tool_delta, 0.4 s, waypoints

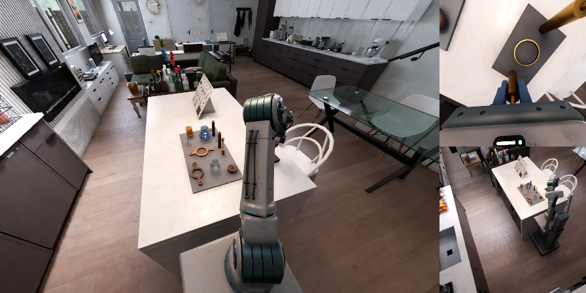R 314 603 631, 0 100 0, 52 0 85, 22. Base. Head -19 42. Camera 713, 0 67 74, 100 0 0

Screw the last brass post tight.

R501500495499501603479 B500500500
